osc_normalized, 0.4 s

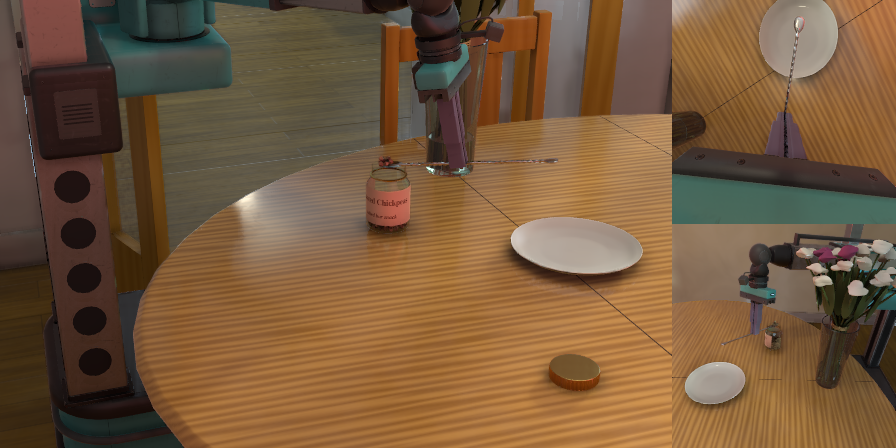R 388 -656 136, 19 -5 -98, -64 -77 -8, 3. Camera -240 -1959 686, 28 86 -42, 95 -31 -1

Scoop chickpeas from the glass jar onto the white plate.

[-0.092, -0.124, -0.058, 0.084, 0.150, -0.346, 1.00]
